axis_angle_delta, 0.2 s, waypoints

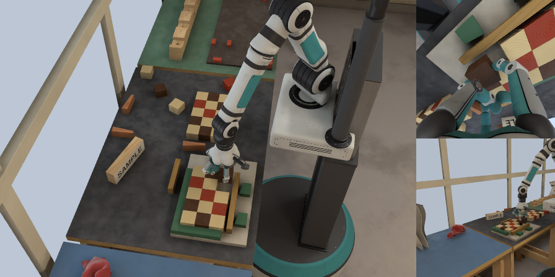R 309 296 99, 0 0 -100, 100 9 0, 39, tips 0 28 100, 31 -9 150, 16 22 109, -16 22 109, -31 -9 150. Base. Camera 96 1303 1467, 17 -63 -76, -97 -25 -1

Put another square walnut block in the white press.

position: 0.0 0.0 -0.4; rotation: 0.99 0.15 -0.02 0.9; gripper: 3.8; thumb: 0.0 0.0 0.0; index: -0.7 0.1 -0.2; middle: 0.0 0.0 0.0; ring: 0.1 -0.1 0.0; little: 0.8 0.1 -0.2
base: 0.0 0.0 0.0
